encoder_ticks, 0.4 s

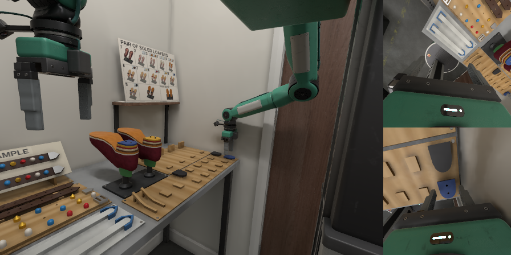R joints -12 42 3 74 41 -67 -13, 352 -624 46, 0 -6 -100, 2 -100 6, 58. L joints 47 52 -81 135 -126 89 -69, 340 192 301, 0 0 -100, 50 -86 0, 110. Torso joints 923. Base. Camera -37 343 353, 55 -82 -18, -83 -56 5
1906,2522,2084,2894,2519,1282,1896,58,2583,2645,1122,3581,610,3065,1259,110,923,0,0,2048

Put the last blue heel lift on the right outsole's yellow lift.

1934,2504,2064,2839,2508,1314,1877,58,2583,2645,1122,3581,610,3065,1259,110,923,0,0,2048
